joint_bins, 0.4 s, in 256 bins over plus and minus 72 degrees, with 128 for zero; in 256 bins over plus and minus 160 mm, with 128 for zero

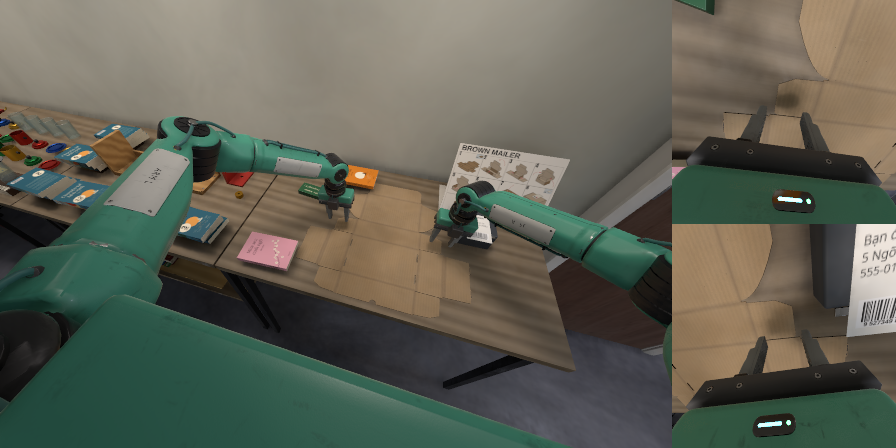R joints 73 29 -95 72 -97 69 -137, 683 -177 53, 0 9 -100, 1 -100 -9, 51. L joints 85 26 -117 71 99 -58 42, 687 180 54, 0 -8 -100, 0 -100 8, 50. Torso joints 774. Base. Camera 131 22 710, 61 18 -77, 29 -96 0

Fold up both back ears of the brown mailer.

125 125 128 121 128 126 124 118 124 125 129 121 128 129 125 116 128 128 128 128
